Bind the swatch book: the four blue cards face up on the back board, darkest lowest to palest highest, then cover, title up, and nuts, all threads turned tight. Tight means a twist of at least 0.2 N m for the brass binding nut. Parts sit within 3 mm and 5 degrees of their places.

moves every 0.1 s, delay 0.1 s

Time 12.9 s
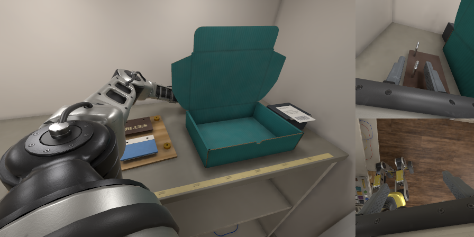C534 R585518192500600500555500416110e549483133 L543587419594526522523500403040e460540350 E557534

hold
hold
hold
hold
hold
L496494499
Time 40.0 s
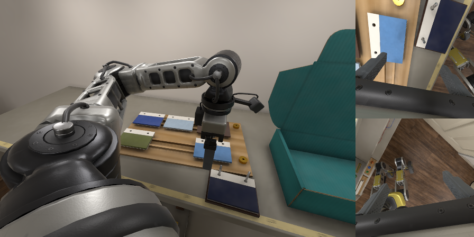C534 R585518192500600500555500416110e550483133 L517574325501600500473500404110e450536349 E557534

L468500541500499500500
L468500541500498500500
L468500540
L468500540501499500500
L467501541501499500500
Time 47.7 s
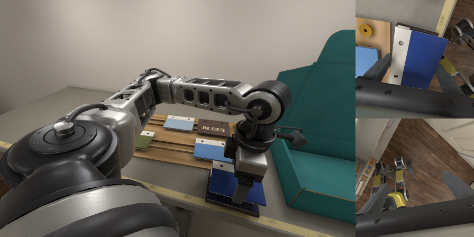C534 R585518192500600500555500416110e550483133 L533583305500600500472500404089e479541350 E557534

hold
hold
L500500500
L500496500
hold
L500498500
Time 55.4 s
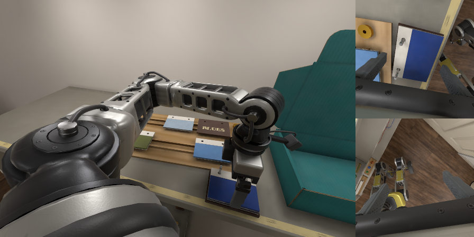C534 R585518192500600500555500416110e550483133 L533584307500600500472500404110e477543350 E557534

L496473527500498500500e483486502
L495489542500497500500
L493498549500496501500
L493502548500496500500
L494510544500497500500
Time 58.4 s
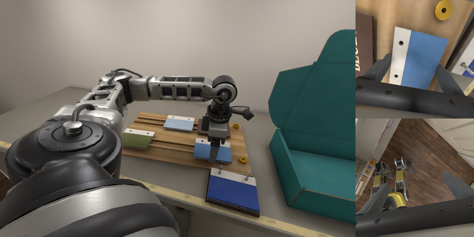C534 R585518192500600500555500416110e550483133 L526592341500600500480500402089e455541350 E557534

L500474499
L502465492
L504463483
L506473471500502500500e516490503
L508485461500504500500e521494503
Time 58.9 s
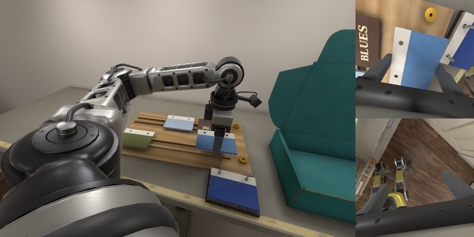C534 R585518192500600500555500416110e550483133 L527579337500600500480500402089e458538350 E557534

L509494457500504500500
L509499456500504501500
L509504456499504500500
L508509460499503500500
L505515474
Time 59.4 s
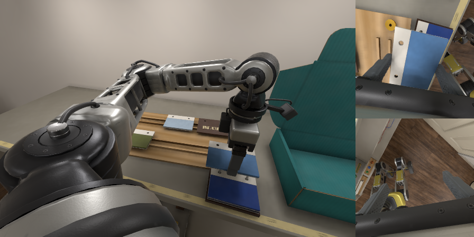C534 R585517192500600500555500416110e550483133 L532575314500600500472500404089e473537351 E557534

L502518489
L500513498
hold
hold
L500500500500501500500
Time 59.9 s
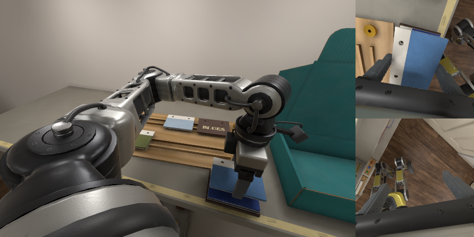C534 R585517192500600500555500416110e550483133 L533581307500600500471500404089e478540350 E557534

hold
hold
L500502500
L500504500
L500505500
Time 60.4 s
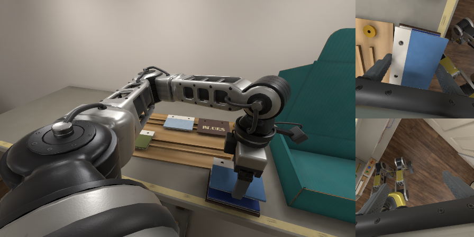C534 R585517192500600500555500416110e550483133 L533582307500600500470500404089e477540350 E557534

L500505500
L500503500
hold
hold
L500508500
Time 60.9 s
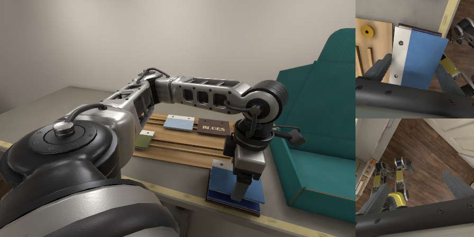C534 R585517192500600500555500416110e550483133 L533583307500600500470500404089e477541350 E557534

L500515500
L499516500
L499512500
L500507500
hold
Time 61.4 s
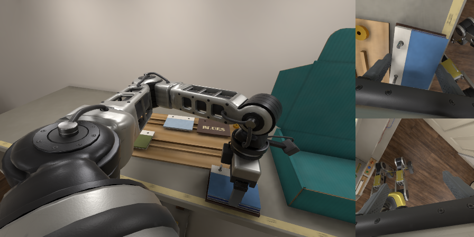C534 R585517192500600500555500416110e550483133 L533590307500600500471500404089e476543350 E557534

L500500500
hold
L500500500500500500521
hold
hold
hold
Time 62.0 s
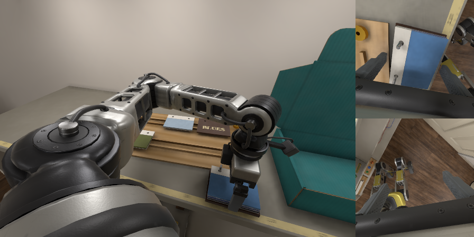C534 R585517192500600500555500416110e550483133 L533590307500600500471500404110e476544350 E557534

L500497500
L500484500
L499469502
L495464511500499500500
L490467524
L484480537500498500500
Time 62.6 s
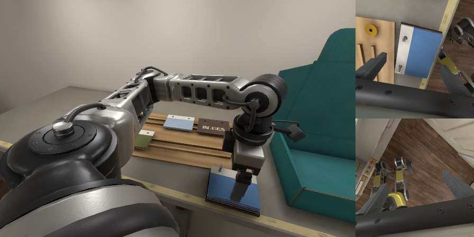C534 R585517192500600500555500416110e550483133 L532579309500600500471500404110e475539351 E557534

L480493546
L478500550500498500500e453493496
L478501551
L478500550501498500500
L478501550
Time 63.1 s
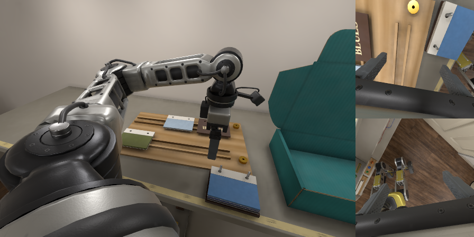C534 R585518192500600500555500416110e550483133 L522574333501600500474500403110e453535349 E557534

L478500550500498500500
L478500550500498501500
L478500550501498501500
L478501550501498500500
L479508548
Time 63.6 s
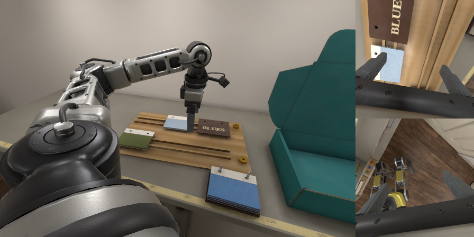C534 R585518192500600500555500416110e550483133 L509575361500600499478499403110e440535346 E557534

L482516543500498500500
L489523527
L496526510
L499517502
L500506500501500500500
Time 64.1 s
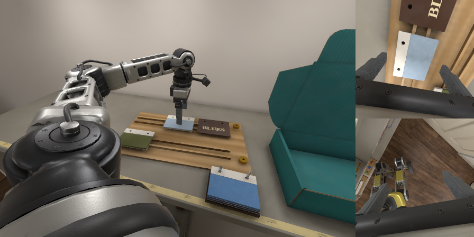C534 R585518192500600500555500416110e550483133 L501584379500600499480499402110e438535345 E557534

hold
hold
L497507500
L493514501
L493516501
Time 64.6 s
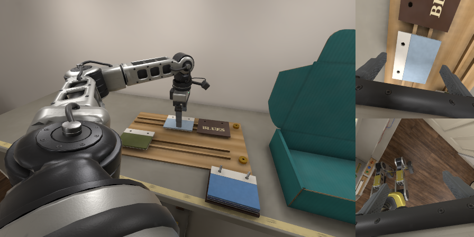C534 R585518192500600500555500416110e550483133 L501586379500600500480500402110e437535344 E557534

L497514501
L500509500
hold
hold
L500500500500500500475
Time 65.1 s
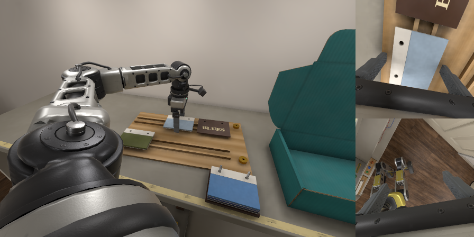C534 R585518192500600500555500416110e550483133 L499592379500600500480500402110e436536344 E557534

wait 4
L500500500500500500495
hold
hold
L500484499
L501468497
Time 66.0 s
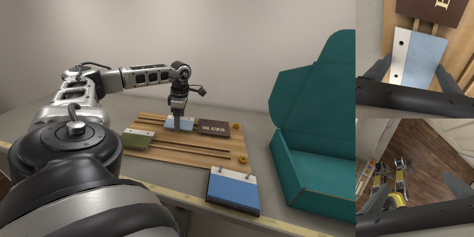C534 R585518192500600500555500416110e550483133 L499592380500600500480500402089e436536344 E557534

L506461487
L512463476500501500500
L518476464
L521490455499502500500
L522498452
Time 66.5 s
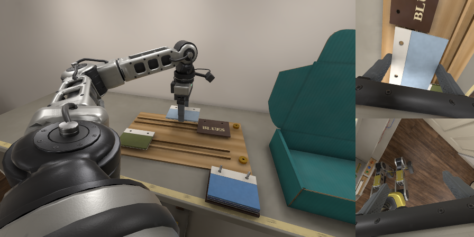C534 R585518192500600500555500416110e550483133 L504575369500600501479501402089e437534344 E557534

L523500451500502500500
L523500451e518500508
L523500451499502500500e524499509
L524501451
L523501451499502500500
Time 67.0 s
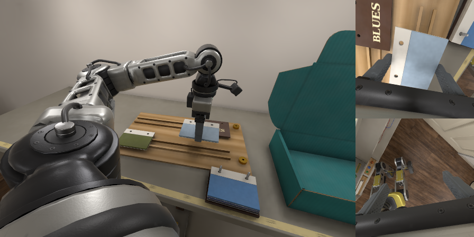C534 R585518192500600500555500416110e550483133 L516575343500600501476501403089e446535348 E557534

L523500451
L523500451500502500500
L523502452
L521505455499502500500
L514514469
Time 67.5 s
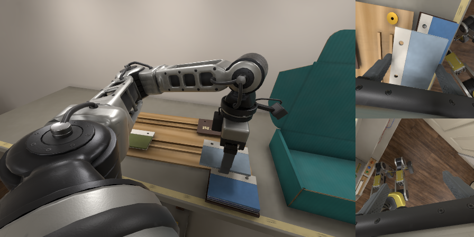C534 R585518192500600500555500416110e550483133 L528575318500600501472501404089e469538351 E557534

L507521485
L503515496
L501505500
hold
hold
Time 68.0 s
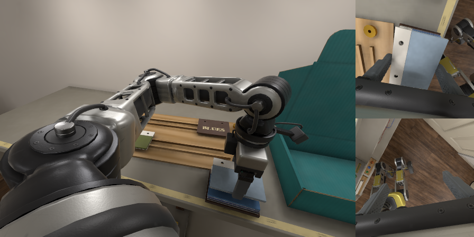C534 R585518192500600500555500416110e550483133 L534582307500600500471500404089e478541350 E557534

L499502500e499497500
L499504500
L500505500
L500505500
L500503500
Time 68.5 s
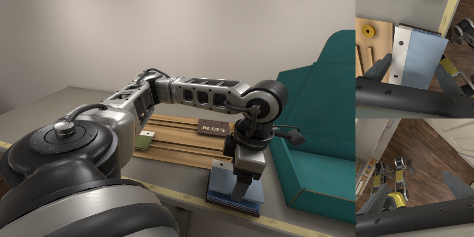C534 R585518192500600500555500416110e550483133 L533584307500600500471500404089e477541350 E557534

hold
hold
L500506500
L500512500
L500512500
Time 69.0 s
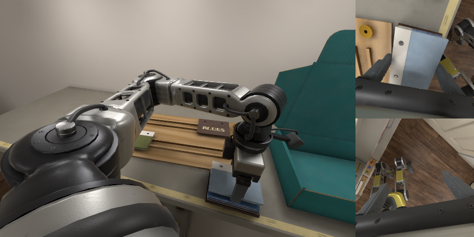C534 R585518192500600500555500416110e550483133 L533586307500600500471500404089e477542350 E557534

L500509500
L500505500
hold
hold
L500500500500500500521
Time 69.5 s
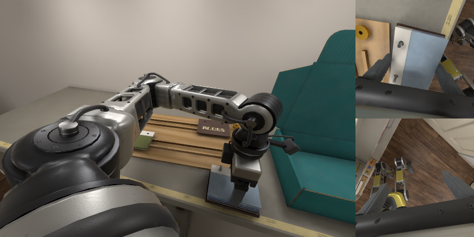C534 R585518192500600500555500416110e550483133 L533589307500600500471500404089e476544350 E557534

hold
hold
hold
L500491500
L500477500
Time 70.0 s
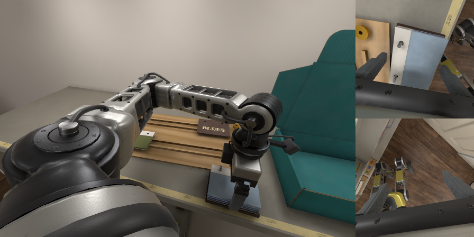C534 R585518192500600500555500416110e550483133 L533589307500600500471500404110e476544350 E557534

L501468508
L501468522500499500500
L501477536500498500500
L501490547500498500500
L502498552500498500500
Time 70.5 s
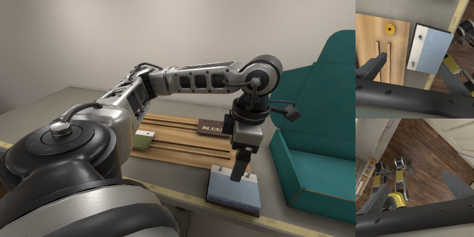C534 R585518192500600500555500416110e550483133 L534575318500600500473500404110e473538351 E557534

L502501554501498500500
L502501554501498500500
L502500553501498500500
L502500553500498500500
L502500553501498500500
